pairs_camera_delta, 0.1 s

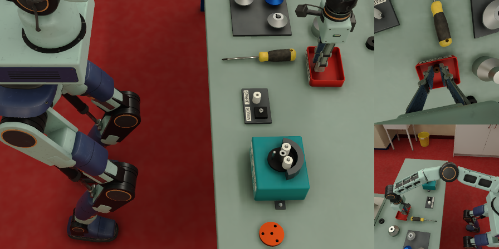R 356 -171 1408, -1 54 84, -1 -84 54, 19. Base. Camera 1891, 1 -54 -84

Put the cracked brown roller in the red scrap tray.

position x=+0 y=+1 z=+1 rotation rx=+0.0 ry=-0.1 rz=+0.1 grip=+13
